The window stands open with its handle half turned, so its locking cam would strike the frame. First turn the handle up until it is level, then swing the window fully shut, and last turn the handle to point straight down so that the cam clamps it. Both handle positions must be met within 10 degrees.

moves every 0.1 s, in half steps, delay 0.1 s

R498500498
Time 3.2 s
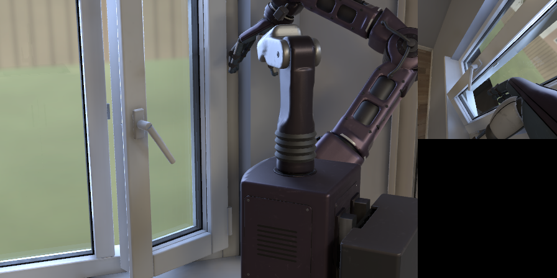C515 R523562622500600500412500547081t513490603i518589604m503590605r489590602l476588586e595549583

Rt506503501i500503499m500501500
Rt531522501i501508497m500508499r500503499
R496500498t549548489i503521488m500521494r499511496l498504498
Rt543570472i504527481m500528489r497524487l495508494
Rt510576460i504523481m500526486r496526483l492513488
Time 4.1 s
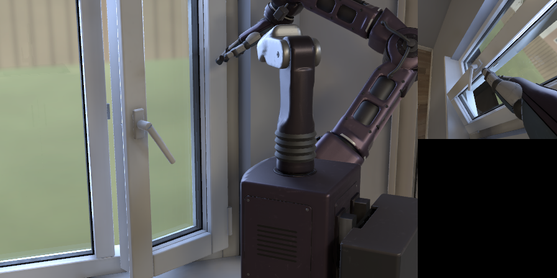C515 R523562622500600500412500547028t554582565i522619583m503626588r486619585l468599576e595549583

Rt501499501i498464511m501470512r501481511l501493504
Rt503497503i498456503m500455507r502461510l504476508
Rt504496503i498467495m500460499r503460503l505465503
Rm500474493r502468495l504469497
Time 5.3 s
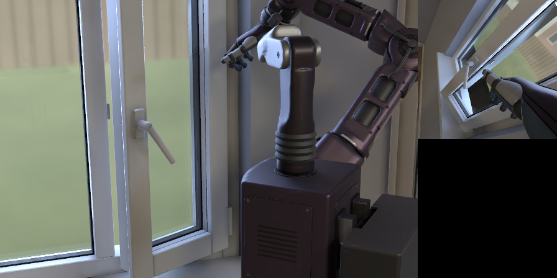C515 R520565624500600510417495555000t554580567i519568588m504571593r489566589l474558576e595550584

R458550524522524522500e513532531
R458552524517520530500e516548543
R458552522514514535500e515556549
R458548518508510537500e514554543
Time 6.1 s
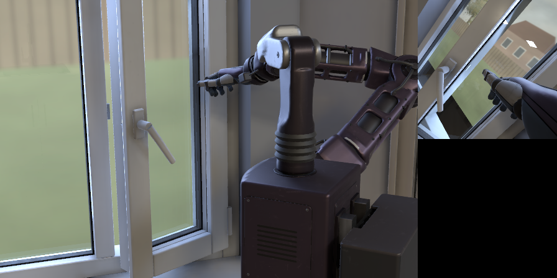C515 R505583633466590528441457568000t554580567i519567588m504571594r489566589l474558576e600566597

R467542509494504541500
R467540507492502539500
R466538505490502539500
R466538503490502539500
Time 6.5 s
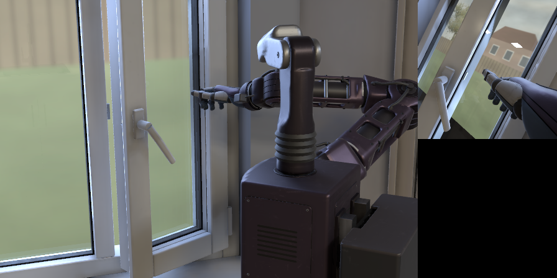C515 R497593635439576523458445572000t554580567i519567588m504571594r489566589l474558576e600583607

R466538503490502539500
R468540501488502537500
R468540501486502538500
R468540501484502538500
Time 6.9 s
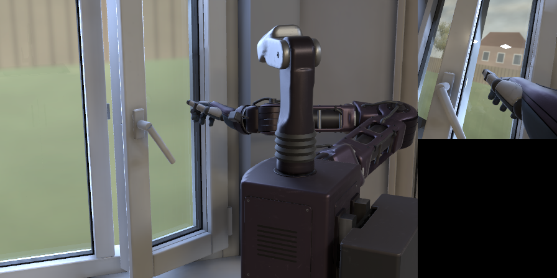C515 R490600636421558518475442577000t554580567i519567588m504571594r489566589l474558576e597594613

R468538501484504538500
R472534499485504534500
R476528496489502527500
R483518496492500517500
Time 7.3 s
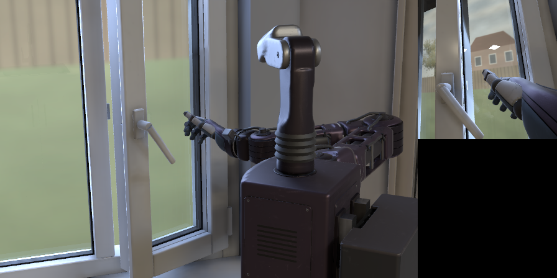C515 R484607636410540515489446583000t554580567i519567588m504571594r489566589l474558576e592599617

hold
hold
hold
hold
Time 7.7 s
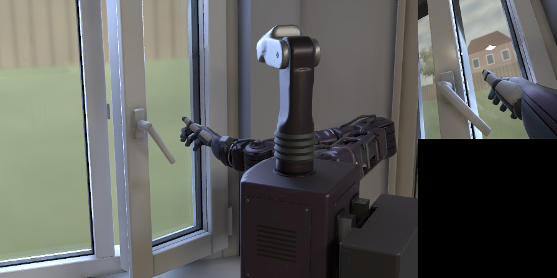C515 R482609636407534513493448585000t554580567i519567588m504571594r489566589l474558576e590600618

hold
R496500498
hold
hold
R494500499
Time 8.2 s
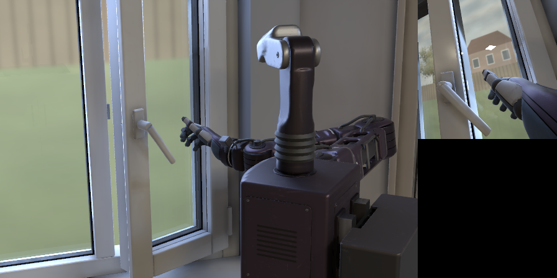C515 R482609636407534513493448585000t554580567i519567588m504571594r489566589l474558576e590600618

R476510500502502500500
R456520504
R442526506498502502500
R440528504495500507500
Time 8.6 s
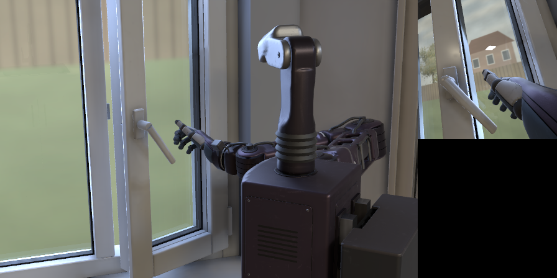C515 R476611637407534514494448585000t554580567i519567588m504571594r489566589l474558576e585602621

R451524495493500509500
R465518487493500509500i500489494m500488493r501489493l501491495
R480514480493500509500l501493496
R487512475493500509500i500490494m500489493r501489493l500500501
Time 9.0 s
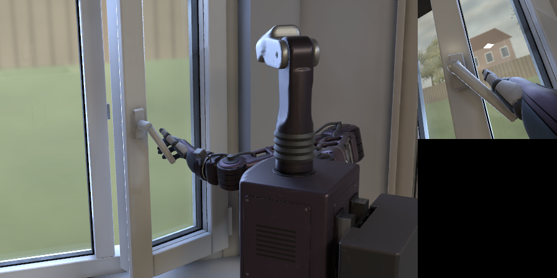C515 R467617636405528512497453588000t554580567i519559584m504561588r490558584l474553574e572607627

R494506477495500507500i499492492m500490492r500490492
R496504484496500502500i499492492m500491491r500491492
Ri500497497m500492491r500493491
R495502494i500502503m500494491r500501502
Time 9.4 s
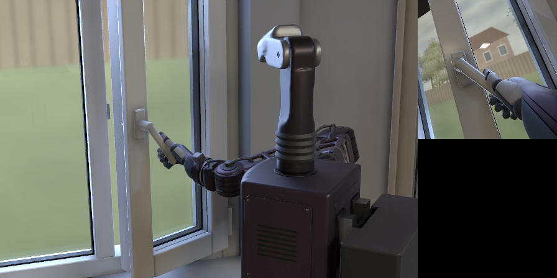C515 R466617634404526512499455589000t554581566i518552577m504550578r490548574l474557577e571608627

Rm500495490
R493502495i500502502m500495490
R492500497i500498499m500500499r500499499l500496496
R492502497i500498498m500499499
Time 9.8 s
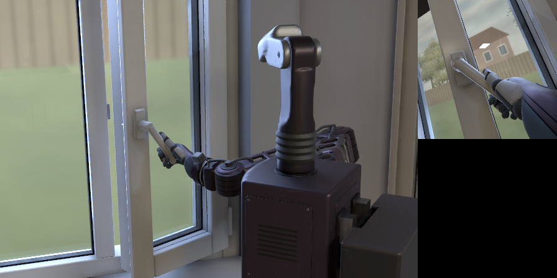C515 R466617634404525512499455589000t554581566i519554580m504546569r490550578l474556576e570608627

R492502499i500497497m500499498r500498498l501496497
R490502501i500497497m500499498r500498497l501497498
R490502501i500496496m500499497r500497497l501497498
R490500501i500497496m500499497r500497497l500497498
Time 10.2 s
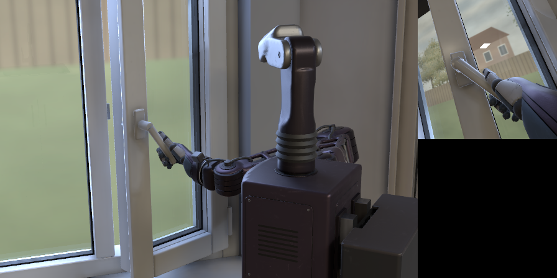C515 R466617634404525512499455589000t554581566i519551577m504546569r490548575l474552572e570608627

R490500501i500497497r500498497l500497498
R490500503i500498497m500499497r500498498
R490500503i500498497m500499497r500498498
R490500503i500498497m500499497r500498498l500499499
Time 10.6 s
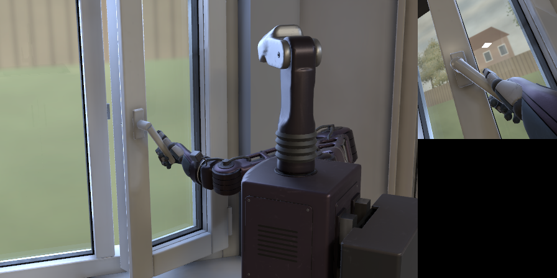C515 R465616635404525512499455589000t555581566i519548574m504545566r489545572l474549570e570608628

Ri500498497m500499497r500498498l500499499
Ri500498497m500499497r500498497
Ri500498497l500499499
Ri500498497m500499497r500499497
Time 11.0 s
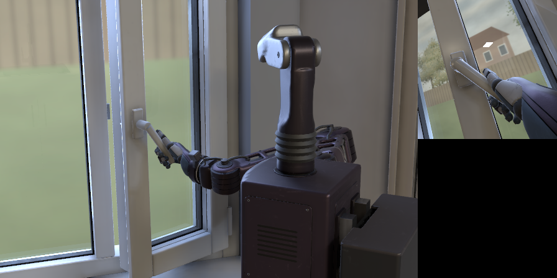C515 R464616636404525512499455589000t555581566i519545571m504543563r490543569l474548569e569608628

Rr500499497
R498500498502500496500i500498497m500500497l500499499
R502498502507500491500m500500497r500499497
R509494507515502484500i500499497
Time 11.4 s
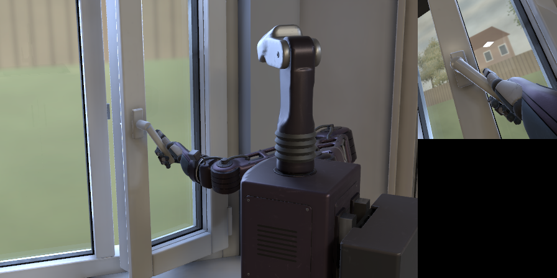C515 R464616636405527512498454589000t554581565i519543569m504542561r490542566l474547568e570607627

R516490515520502478500i500499497m500500497r500499497l501499499
R522482520525502473500i500499497m500500497
R529474525529502469500m500500496r500499497l500499498
R533470525529502467500i500499497l500499497
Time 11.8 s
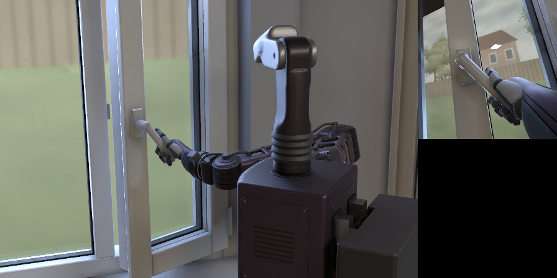C515 R465616638408537515492444583000t553584563i519542568m504540561r490540565l475545569e572606627

R535466525529502465500i500499497r500500497l500499497
R534464523531502465500i500499497m500501496r500500496l500499497
R532462521531502465500i500499497m500501496
R528460517531502465500i500499497m500501496r500500497l500499498
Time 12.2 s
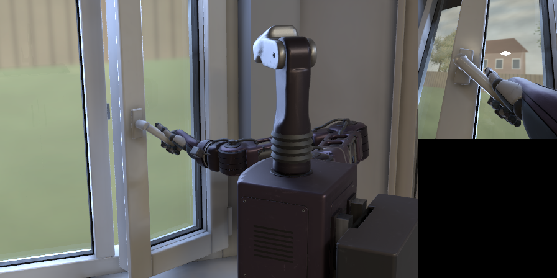C515 R470613643418552524478432570000t553583564i518540566m504538559r490537563l475543568e578603624

R526458515529502467500i500499497m500501496r500500497
R523456514529502467500i500499497m500501496r500500497
R523456512529502465500i500499497m500501496r500500497l500499498
R521454510531502465500i500499497m500501496r500500496
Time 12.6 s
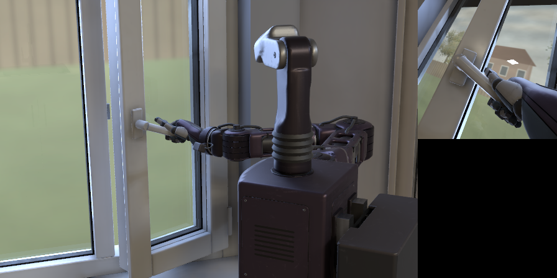C515 R473609646429562535464427558000t554583564i518538565m504537557r490536562l475542567e580602624

R521442506529500467500i500499497
R518442502527502467500i500499497m500501496r500500496l501499498
R516446500525502469500i500499497
R506460503520506478500i500500496m500501496r500500497
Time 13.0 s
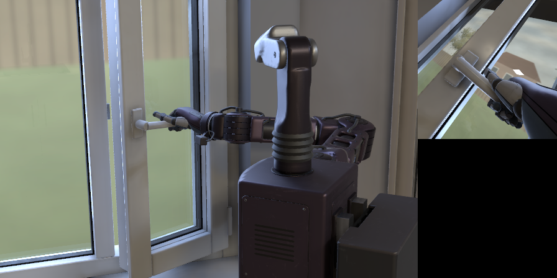C515 R475603649442567546450426545000t554582565i518536563m504535556r490534560l475540566e579601624

R493478511511512489500i500500496r500500497l500499498
R476490524504522498500i500500496m500502496r500500496
R464496538498532500500m500502496
R457500551496536500500i500500497m500502496l500499498e416510527
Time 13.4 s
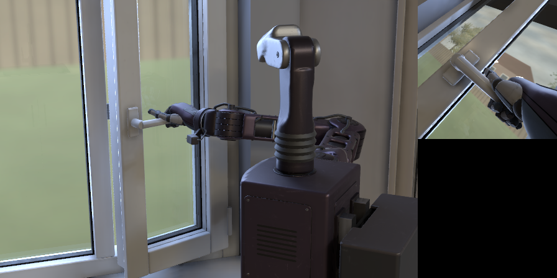C515 R472602652448566554454425547000t554582564i518535561m504534554r490533559l476539565e574602626

R455500557496538500500i500500497r500500497e414506521
R463500554496534500500m500501496e423504514
R472498545496528500500i500500497r500500497l500499499e439504508
R481498534498522500500l500499499e454504505
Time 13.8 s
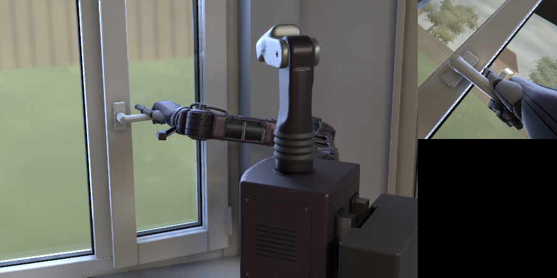C515 R464603663459567562469426559000t555582565i518535560m504534551r490533556l476539564e558604630

R486498525500518500500i501500497m500501497r500500497l500499499e466504503
R492498517500512500500l500499499e474504501
Ri500500497m500501497r500500497l500499499e490498501
Ri500500497l500499499
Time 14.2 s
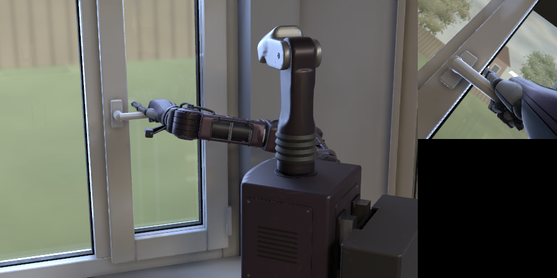C515 R462603668464566566476425562000t555581565i519533557m504533549r491532553l476537562e550605631

Ri500500497m500501497r500500497l500499499
Ri500500497m500501497l500499499
R497500506498502498500i500500497r500500497l500499499
R494504505494502505500i500500497m500501497l500499499
R492510503491502513500i500500497r500500497l500499499
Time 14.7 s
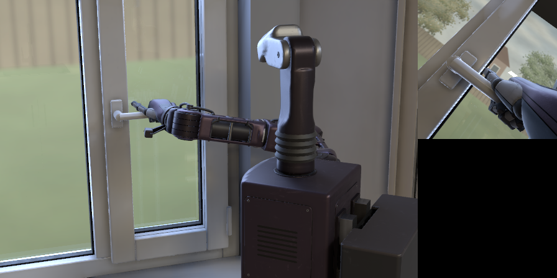C515 R462602668463565566478424562000t555581565i518531555m504533547r491531550l476536561e550605631

R490512503488500523500i500500497m500502498l501499499
R488512501487500531500i500500497r500501498l501499499
R488514499486500536500i500500497r500501498l500499499
R486520499486502538500l500499499
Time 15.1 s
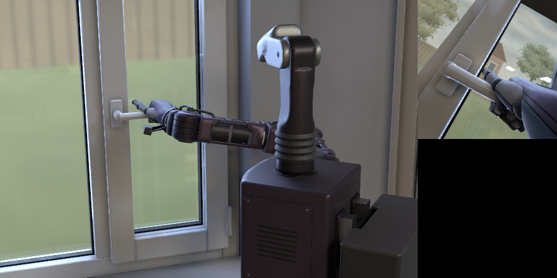C515 R460602668451562562491426567000t555580567i518530552m504533545r490532548l477535560e550607631

R484530498486500540500m500502500r499501498l500499499
R482536498486500544500t497501500i501502498
R478540496487500546500r500501498l500500499
R473540495487500548500t497502499r500501498l500500499
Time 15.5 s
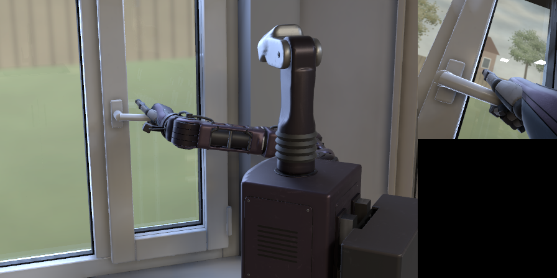C515 R458605667438554557509432573000t553581567i517529553m504533545r490533547l477534559e549610631

R469538493487498548500t496502499
R467536493487498548500t496502499r500501498l500500499
R463534492487500548500e471532495
R461534492487500548500t497501499l500500499e471528495
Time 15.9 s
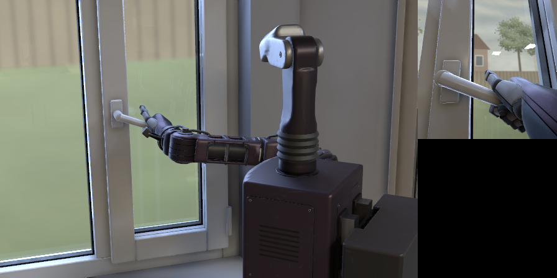C515 R455609666426540554525442578000t549583566i518529553m504533545r490534547l477534558e547615630

R457532490485498548500l500500499e465538491
R453528491485498550500r500501498e463550488
R451526489487498550500t499500500l500500499e460564482
R449522489487500548500l500500499e455570476
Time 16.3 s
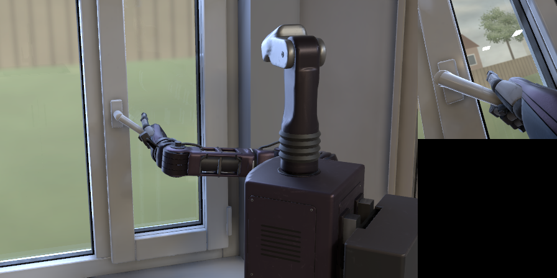C515 R451612665417523551539458582000t546584565i518529553m504533545r490534547l477534557e541623628

R444520488485500548500e451570471
R442516488485498550500l500500499e448570465
R442512486487498550500e446570459
R442506486487498548500l500500499e443568453
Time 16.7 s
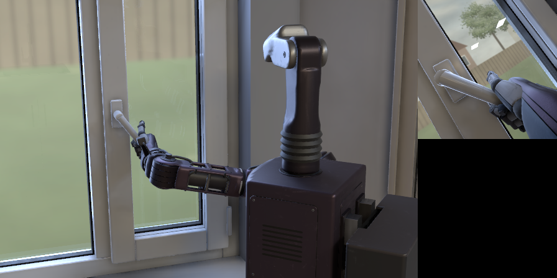C515 R445614663413504550548477585000t546584565i518529552m504533545r490534547l476535556e533635622

R442502486487500548500l500500499e438564448
R444498486487500546500r500501498e436556444
R444494486487500546500l500500499e433550438
R444492486487500546500l500500499e433542434
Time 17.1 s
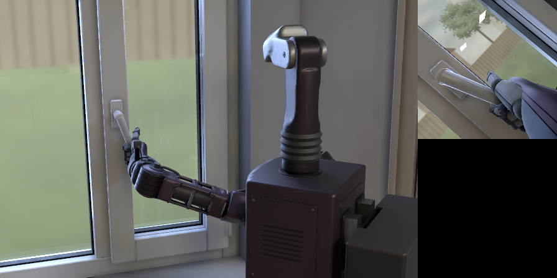C515 R439614662415485551551498586000t546584565i518529552m504533545r490534546l476535556e522647612

R448490487490500541500e438528444
R455488488491500533500t501500500l500500499e449516455
R463490492494500523500t503499501l500500499
Rt505498501
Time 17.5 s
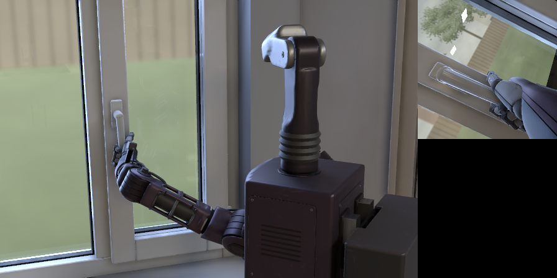C515 R435612660420471552550514585000t546584565i518529552m504533544r490534546l476535555e514651604

Rt506497501l500500499
Rl500500499
hold
R477504490500500502500t500500501i501502499m500501501r500500501l500500501
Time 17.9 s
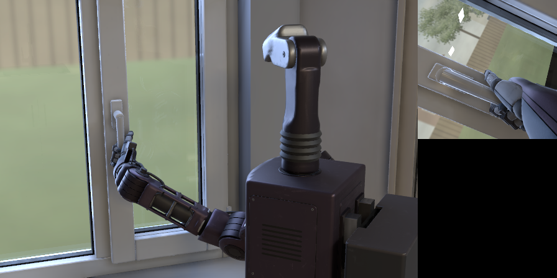C515 R435612660420470552550515585000t552581566i518529552m504533544r490534546l476535554e514651604

R487512489503500492500i500507512m500503516r500502513l499503505e505514489
R497518486505500485500t500501500i500512516m500509526r500507522l499508512e512524483
R504526483504500481500t502499500i501526527m500524539r500518532l498514517e514530478
R515522484506502483500i501521518m500519524r500516521l499508509e520526484
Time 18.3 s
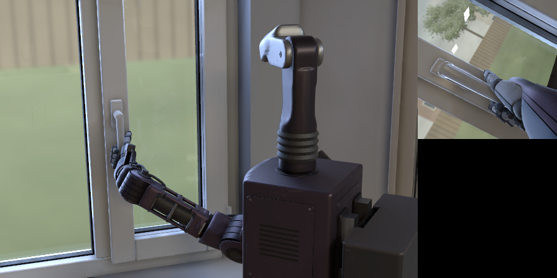C515 R435614659417475551550508586000t553581567i518535561m504535558r490536558l476538559e516654603

R527516487506502483500i501528517m500522519r499525519l498511509e530520495
R537506488505502485500i500515510m500520511r499520511l499509507
R541500484499500488500i500511507r499514507
R543496470493500489500m500510504r499505502l499506503
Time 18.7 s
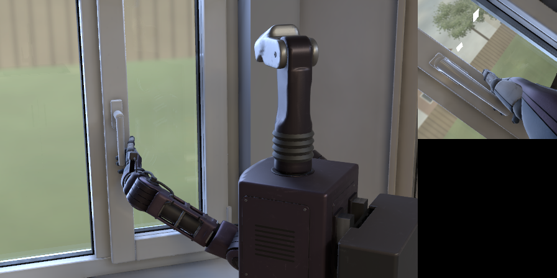C515 R439619657415485551551499586000t554580567i519564586m504561589r489561587l474551574e521658602

R545494451489498487500e520528476
R548492437486498485500e503538453
R553490430486498483500l500501500e492542437
R552490434488498483500e483536435
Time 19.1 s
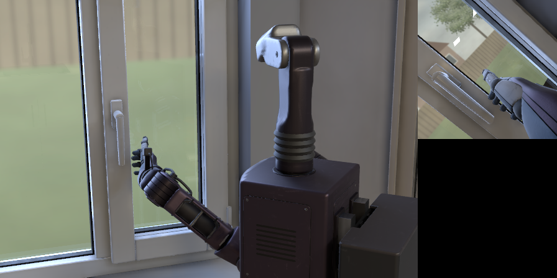C515 R449618649414496550551500586000t554580567i519567588m504571593r488566589l473557577e525663597

R543492449491500487500e480526446
R527496467493500491500e484514465
Re492504483
R502498496
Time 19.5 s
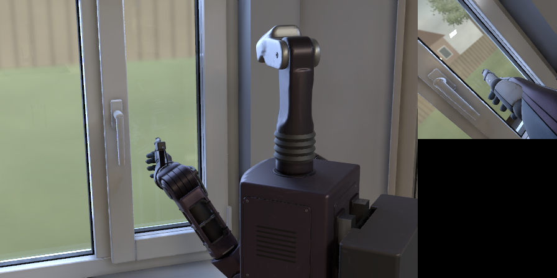C515 R457617638414508550550502587000t554580567i519567588m504571593r488566589l473557577e522669587

hold
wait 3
R500498496
R501498494
hold
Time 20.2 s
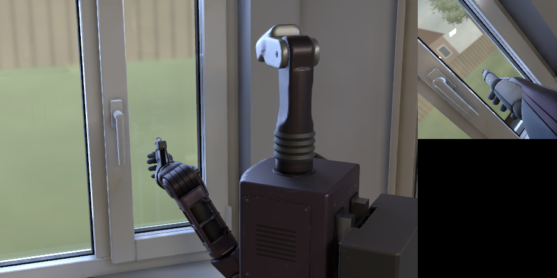C515 R458617638414509550550502587000t554580567i519567588m504571593r488566589l473557577e522669586

R500498496
hold
hold
hold
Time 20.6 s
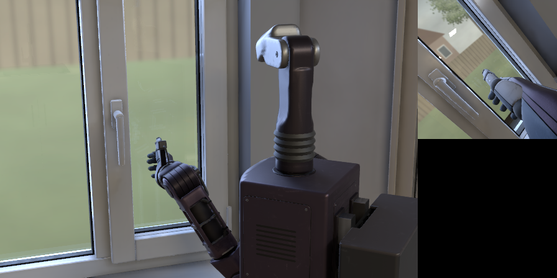C515 R458617638414509550550502587000t554580567i519567588m504571593r488566589l473557577e522669586

hold
hold
hold
hold
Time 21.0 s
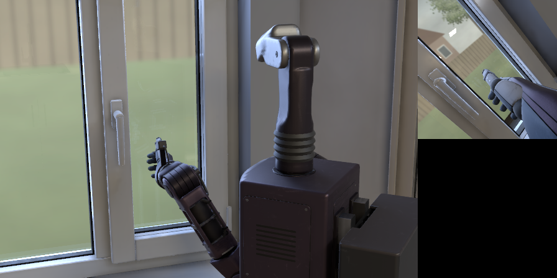C515 R458617638414509550550502587000t554580567i519567588m504571593r488566589l473557577e522669586

hold
hold
hold
hold
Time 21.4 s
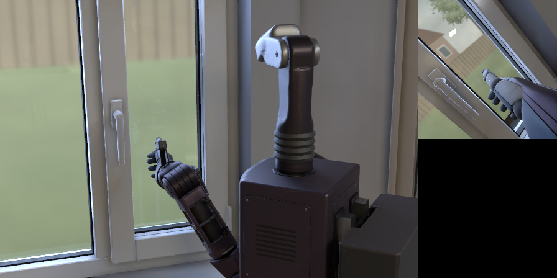C515 R458617638414509550550502587000t554580567i519567588m504571593r488566589l473557577e522669586

done
